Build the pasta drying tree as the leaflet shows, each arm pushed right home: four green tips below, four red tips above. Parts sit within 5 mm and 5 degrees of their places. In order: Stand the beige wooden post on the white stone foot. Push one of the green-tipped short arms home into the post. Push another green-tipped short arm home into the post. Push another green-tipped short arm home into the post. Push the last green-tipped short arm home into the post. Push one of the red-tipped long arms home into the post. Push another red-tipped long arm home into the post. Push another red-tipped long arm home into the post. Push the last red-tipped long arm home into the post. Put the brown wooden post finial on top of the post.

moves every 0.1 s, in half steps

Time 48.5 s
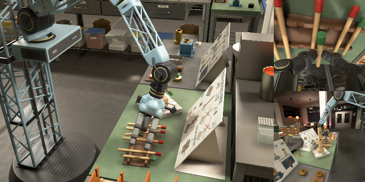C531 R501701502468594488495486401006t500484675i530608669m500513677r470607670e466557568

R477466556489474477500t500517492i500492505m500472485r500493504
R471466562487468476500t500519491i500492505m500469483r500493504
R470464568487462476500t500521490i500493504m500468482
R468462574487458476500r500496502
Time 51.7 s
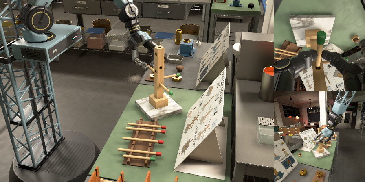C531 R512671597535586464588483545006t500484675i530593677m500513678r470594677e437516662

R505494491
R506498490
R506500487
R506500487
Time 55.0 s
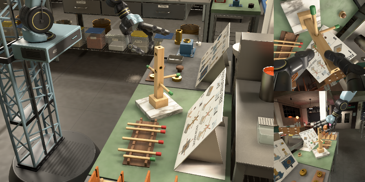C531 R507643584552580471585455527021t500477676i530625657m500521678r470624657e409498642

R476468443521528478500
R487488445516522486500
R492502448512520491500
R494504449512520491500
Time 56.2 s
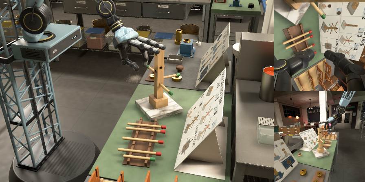C531 R501649547549580465571440464021t500477676i530625657m500521678r470624657e420501620

R503578408517554503500
R502578412516552505500
R502570419516550505500
R502562424516546508500
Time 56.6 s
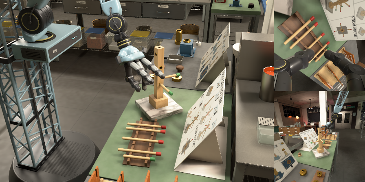C531 R501666528532586459553448432021t500477676i530625657m500521678r470624657e438511608

R501556426517542510500
R504552425518540513500e543550426
R505550423518540516500e547558430
R508552423518542520500e550570423
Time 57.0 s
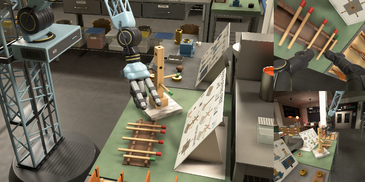C531 R501678512511593465532463413021t500477676i530625657m500521678r470624657e447522591

R505554416520542524500e551582414
R505550419519538526500e544588410
R506544429516534524500e531588407
R506540433513532524500e524594407
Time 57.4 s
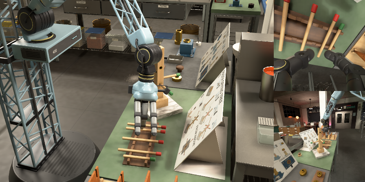C531 R501688496486597479510480402021t500477676i530625657m500521678r470624657e456540571

R504538437513528524500
R504540444511524523500
R504538451508522521500
R504536451506520520500
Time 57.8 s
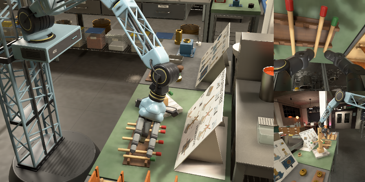C531 R502696484466594493493490401021t500477676i530625657m500521678r470624657e462562557

R503542453506518520500
R502552459506516520500
R502550471505512515500e508608460
R500528484500506507500e500556477
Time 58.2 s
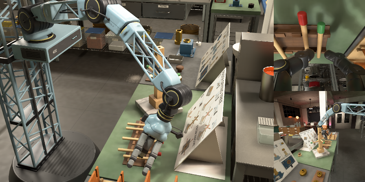C531 R502706475453588503482493402021t500477676i530625657m500521678r470624657e466587548

R499506494e499514490
Re500496500
hold
R500506500t500502500m500497500
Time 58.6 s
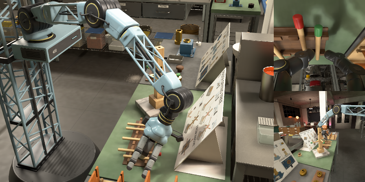C531 R502707475453588502481492402021t500477676i530625657m500521678r470624657e466589547

R499514502i500499501m500497499
R500522504t500508497i500495504m500487495r500497503
R499524502t500501500i500499500m500498500r500500499
R500520500t500503499i500500499m500496499r500499500
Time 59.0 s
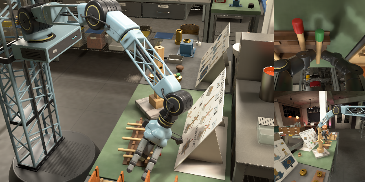C531 R501711475453588502481492402008t500481674i530622659m500513676r470623659e466591546

R500516500t500509497i500496503m500488495r500496503
R500510500t500499501i500502499m500503501r500502499
R500506500t500499501i500501500m500500501r500501500
Rt500502499i500496503m500495499r500495504
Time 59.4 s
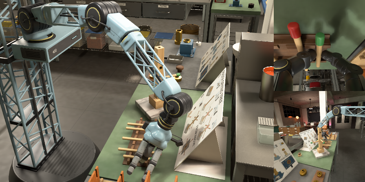C531 R502713475453588502481492402009t500482675i530623658m500515677r470624658e466593546

R499504502t500504499i500493506m500491497r500492506
Rt500502499i500492506m500494498r500492506
Rt500506498i500492506m500488495r500492506
R499506502t500514495i500492506m500477490r500492505
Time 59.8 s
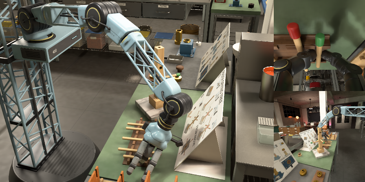C531 R502713475453588502481492402007t500483674i530614665m500513676r470614665e466593546

Rt500520491i500492505m500469483r500492505
R499506502i500492505r500492505
R499502502i500492505m500469483r500492505
R499492502i500492505r500492505
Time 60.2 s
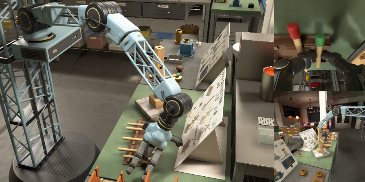C531 R502713475453588502481492402005t500484674i530606671m500512676r470605671e466593546

R499476506499502497500i500493503r500493503
R498456518493510489500
R499448532489518479500i500497501r500497501
R497456547484524472500i500497501r500498501e491378553
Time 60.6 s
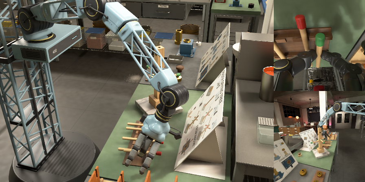C531 R502706479460592501474489404005t500484674i530597675m500512676r470597675e465579549

R495466553482530468500e495380570
R497468559483536463500e480382563
R496468561484540462500
R493470566486544458500
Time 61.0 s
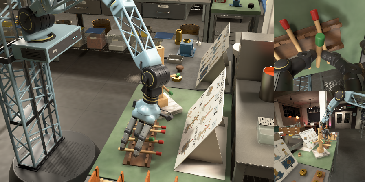C531 R501700490484599495448487416005t500484674i530595676m500512676r470595676e461554563

R494468574489550456500
R493464580492554455500
R493464580496558457500
R493462580502560459500
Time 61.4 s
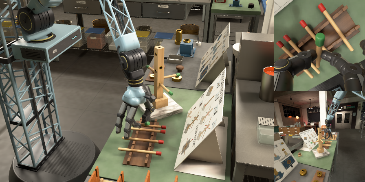C531 R501694504510599488421501439005t500484674i530595676m500512676r470595676e449533571

R494460578507562462500
R491458576511564467500
R492458577514564469500
R494460578519562472500
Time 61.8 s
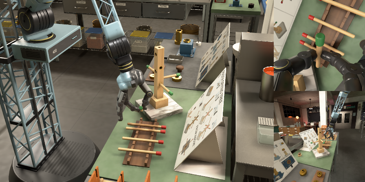C531 R500684524531593482405529488005t500484674i530595676m500512676r470595676e434520574

R493460576524562472500
R496462575529562476500
R497462578534562479500
R497464578539558482500
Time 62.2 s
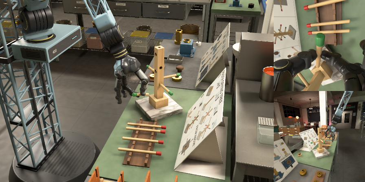C531 R499676540540590483418543538005t500484674i530595676m500512676r470595676e418513571

R496464575544554485500
R493466569548550487500
R490470562550542488500e456484499
R490476550546532490500e461492490
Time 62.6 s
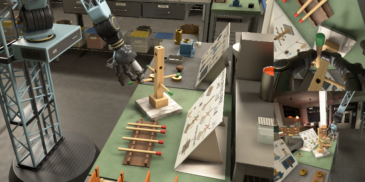C531 R498669556545589496445532577005t500484674i530595676m500512676r470595676e408509572

R499482537537520492500e480496495
R508490529526510495500
R509496515514504497500
hold
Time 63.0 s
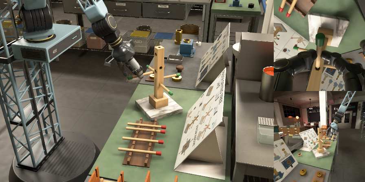C531 R499666562549587507456518588005t500484674i530595676m500512676r470595676e405508572

hold
R502500501500498500500
hold
hold
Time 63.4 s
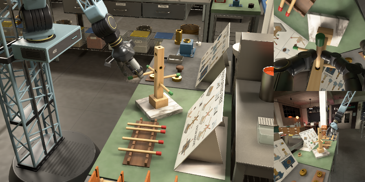C531 R499666562549587508455517588005t500484674i530595676m500512676r470595676e406508572

R505498503499502502500
R513498510
R518498513499502502500
R515500507
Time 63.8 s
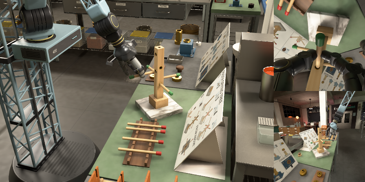C531 R501666563548587507456517588005t500484674i530595676m500512676r470595676e408508574

R515500507
R515500509
R520500513
R525500513
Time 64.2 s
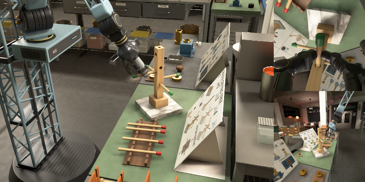C531 R505666565548587507456517588005t500484674i530595676m500512676r470595676e411508575

R525500513
R522500511
R514500508
hold
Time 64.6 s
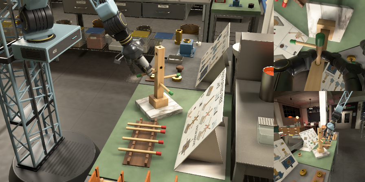C531 R509666567548587507456517588005t500484674i530595676m500512676r470595676e415509577

hold
hold
R498498499t500510496m500484493
Rt500499500m500499500
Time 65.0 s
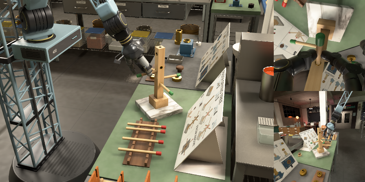C531 R509666567548587507456517588006t500483674i530595676m500512676r470595676e414509577

Rm500501500
hold
Rt500500499m500500499
Rt500499500
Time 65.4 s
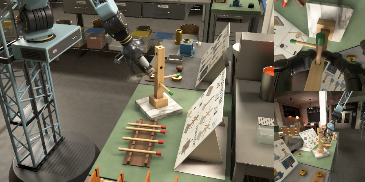C531 R509666567548587507456517588010t500482674i530595676m500515677r470595676e414509577

R500498500t500498500m500501500
R500496500t500498500
R499492502t500498500m500501500
R498486503i500513493m500504501r500513493
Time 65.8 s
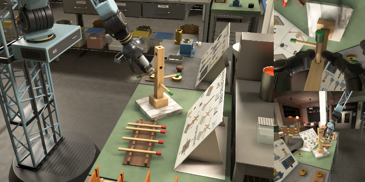C531 R509665567548587507456517588013t500479674i530595676m500515677r470596676e414508579

R498474503t500498501i500517491m500505501r500520489
R496464502i500521487r500520488
R493460496492494502500t500498501i500517488m500503501r500516489
R490460482483486504500r500510492
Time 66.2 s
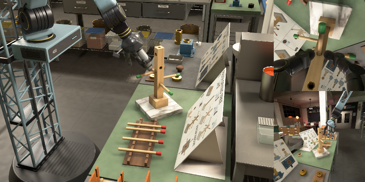C531 R508657567548588505453520586019t500478675i530619661m500520678r470619662e412504588

R486468458472474507500i500507495r500507494
R481482439461464509500i500504497
R480498425455456512500
R480512417451450515500r500501499
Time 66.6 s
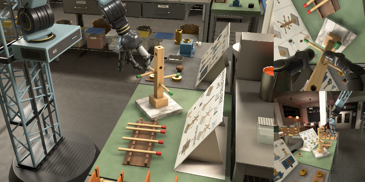C531 R503654553541591493430537561020t500478675i530622659m500520678r470624658e412501596

R482528419451446515500i500503497
R485540421454442514500
R491548422458438514500
R495554424463436515500
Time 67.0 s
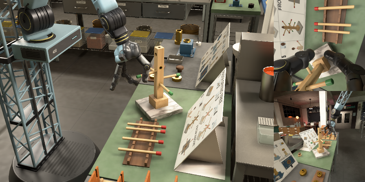C531 R500662537537591481409539512020t500477675i530622659m500520678r470624657e418505590

R497558425468436518500
R498560423472436523500
R500562423479434527500e537550431
R502562424484434530500e536556426
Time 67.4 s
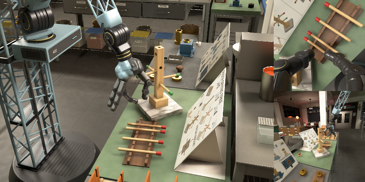C531 R500675521529594481410520460020t500477675i530622659m500520678r470625657e425514576

R500562423489436533500
R504560425495440539500
R507558427501444545500
R507552427505446550500
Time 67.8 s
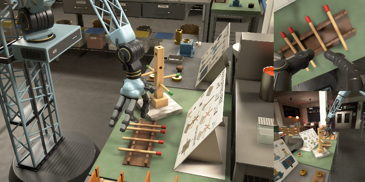C531 R500688505506599488435495424020t500477675i530622659m500520678r470625657e435529561

R504544432509452550500
R504540439511460547500
R505538447513466543500
R505538454514470542500e569608479
